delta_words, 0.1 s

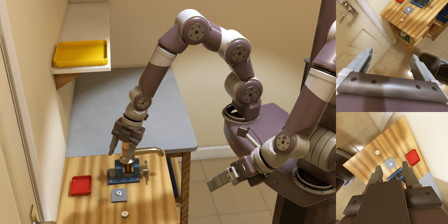R -161 835 1095, -34 94 -10, -91 -30 29, 52. L 152 721 827, -62 74 25, 68 36 63, 94. Base. Camera 1871, 0 52 86, 100 0 0

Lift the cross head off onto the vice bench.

R left 2 up 15 away 51 cw 7 tipright 1 L right 0 tipaway 0 B500500500
